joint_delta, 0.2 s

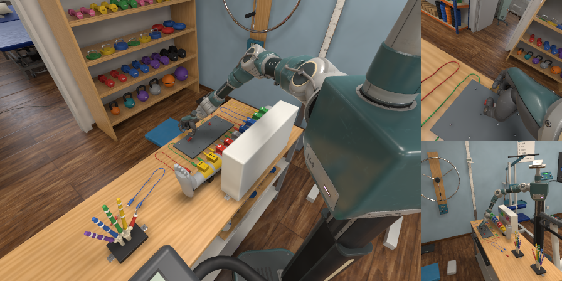R joints 36 77 -90 62 35 7 96, 420 -601 818, 18 25 -95, 80 -60 -1, 12, tips 17 28 106, 18 67 108, 6 43 75, -10 40 66, -21 39 60. Torso joints 828. Base. Camera 340 265 1577, -4 -73 -68, -100 6 -1

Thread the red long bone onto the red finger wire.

R449484525449529569477500t500500500i500500500m500500500r500500500l501500500 B500500500
